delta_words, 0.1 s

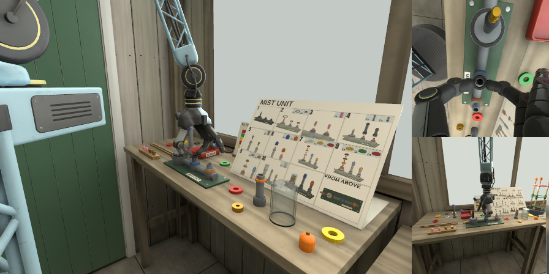R -45 245 764, 0 100 -1, 75 1 66, 21, tips 0 -25 158, 30 118 163, 0 20 160, -30 113 165. Camera 312, 0 23 97, 100 1 0

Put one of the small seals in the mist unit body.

R down 2 away 1 open 3t500499500i500501499m500503500r500501499
